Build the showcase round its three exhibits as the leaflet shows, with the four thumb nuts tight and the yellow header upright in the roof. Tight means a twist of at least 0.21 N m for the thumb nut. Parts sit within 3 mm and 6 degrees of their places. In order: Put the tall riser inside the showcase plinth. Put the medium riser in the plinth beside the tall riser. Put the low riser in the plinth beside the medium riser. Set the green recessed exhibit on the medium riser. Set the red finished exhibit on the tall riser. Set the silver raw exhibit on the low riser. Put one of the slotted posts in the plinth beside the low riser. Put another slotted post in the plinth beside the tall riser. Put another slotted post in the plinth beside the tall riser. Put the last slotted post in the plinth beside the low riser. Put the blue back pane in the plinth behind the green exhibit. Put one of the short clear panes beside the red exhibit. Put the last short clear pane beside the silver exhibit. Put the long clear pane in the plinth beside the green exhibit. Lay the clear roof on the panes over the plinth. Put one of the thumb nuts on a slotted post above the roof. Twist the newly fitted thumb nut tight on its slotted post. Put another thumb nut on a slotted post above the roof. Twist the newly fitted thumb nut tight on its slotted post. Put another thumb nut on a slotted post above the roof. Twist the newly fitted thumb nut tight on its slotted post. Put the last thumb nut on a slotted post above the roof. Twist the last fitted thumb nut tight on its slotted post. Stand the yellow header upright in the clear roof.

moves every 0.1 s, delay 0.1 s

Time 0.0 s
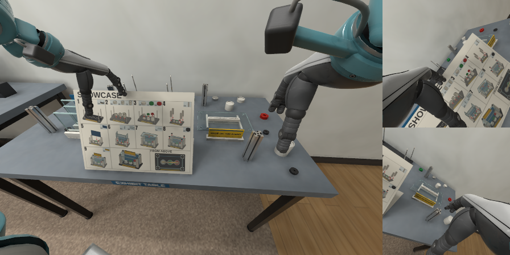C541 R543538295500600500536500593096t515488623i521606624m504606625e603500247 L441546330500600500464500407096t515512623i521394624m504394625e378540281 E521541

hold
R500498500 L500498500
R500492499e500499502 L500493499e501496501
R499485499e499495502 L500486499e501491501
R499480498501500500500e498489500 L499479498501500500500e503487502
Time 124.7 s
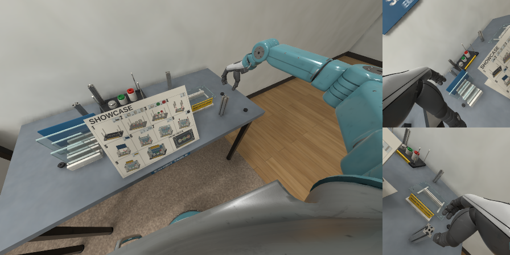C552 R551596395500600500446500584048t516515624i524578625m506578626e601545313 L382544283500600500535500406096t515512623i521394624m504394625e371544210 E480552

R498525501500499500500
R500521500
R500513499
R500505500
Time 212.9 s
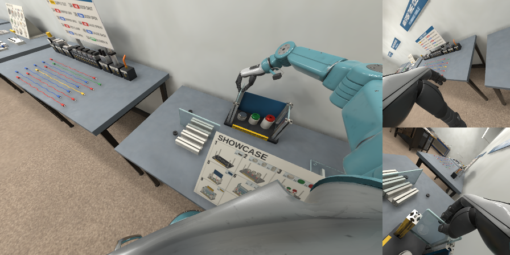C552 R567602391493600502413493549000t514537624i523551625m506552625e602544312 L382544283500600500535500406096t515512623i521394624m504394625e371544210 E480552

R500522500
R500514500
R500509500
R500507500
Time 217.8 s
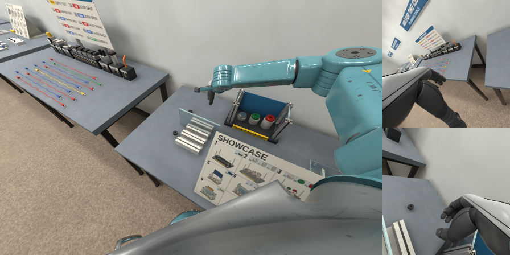C552 R524605372500600507514493599023t515527624i523566626m506566625e587539320 L382544283500600500535500406096t515512623i521394624m504394625e371544210 E480552

R477502475499518499500e469502511
R479503474500518499500e467502510
R480502474500517499500e469503508
R483502477499514500500e472504506
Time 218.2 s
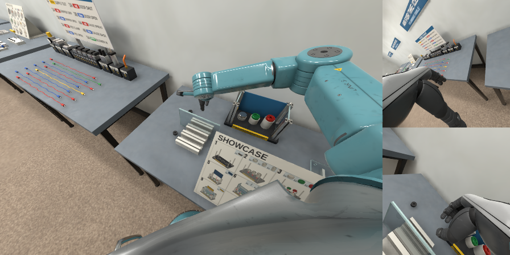C552 R516605363502600506536493593023t515527624i523565626m506566625e578539323 L382544283500600500535500406096t515512623i521394624m504394625e371544210 E480552

R487502482499511500500
R492502488500507500500
hold
R499500499
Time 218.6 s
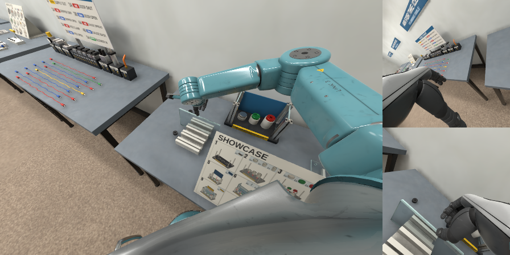C552 R512606356503600506549494587023t515527624i523565626m506566625e568541325 L382543283500600500535500406096t515512623i521394624m504394625e371544210 E480552

hold
hold
hold
R499508501
R499516502
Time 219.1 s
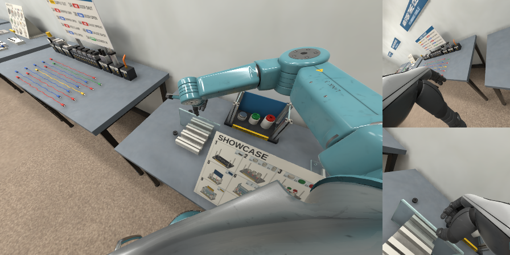C552 R511606356503600506549494587023t515527624i523565626m506566625e568541325 L382543283500600500534500406096t515512623i521394624m504394625e371544210 E480552

R499522501
R500521501500500500500
R501519500
R500514500
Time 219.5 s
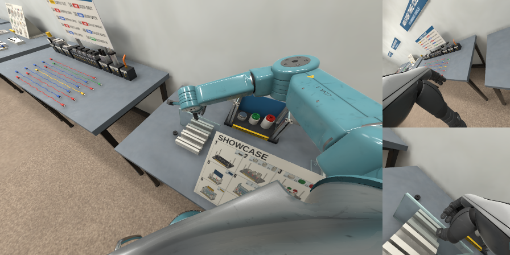C552 R511614357503600505549494587023t515527624i523566626m506566625e567545325 L382543283500600500535500406096t515512623i521394624m504394625e371544210 E480552

R499508500
hold
R500500500
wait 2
Rt500505500i500494500m500495500
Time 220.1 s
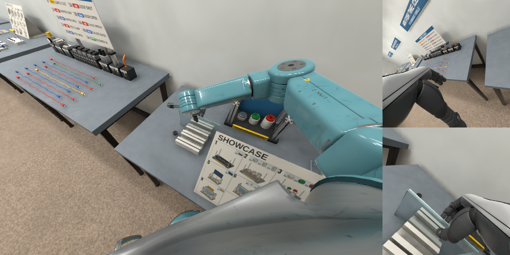C552 R511617357503600505549494587023t515527624i523565626m506566625e566548325 L382543283500600500535500406096t515512623i521394624m504394625e371544210 E480552

hold
Ri500494500m500495500
Rt500504501i500494500m500495500
Rt500503500i500494500m500495500
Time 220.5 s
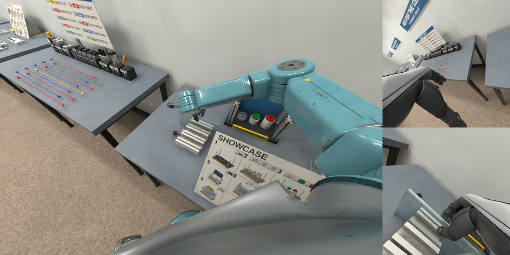C552 R511617357503600505549494587013t515532624i523559626m506561625e566548325 L382543283500600500535500406096t515512623i521394624m504394625e371544210 E480552

Rt500504500i500493500m500495500
Rt500506500i500494500m500494500
Rm500495500
Rt500502499i500496498m500499499
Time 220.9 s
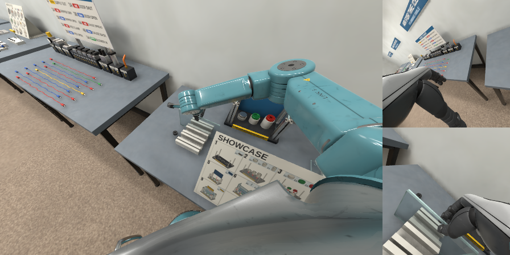C552 R511617357503600506549494587002t515536625i524553627m506554626e566547325 L382543283500600500535500406096t515512623i521394624m504394625e371544210 E480552

Rt501508496i498493497m500497497
Rt501515494i498491496m499495496
Rt502517494i497491497m499494497
Ri497490496
Ri497490496
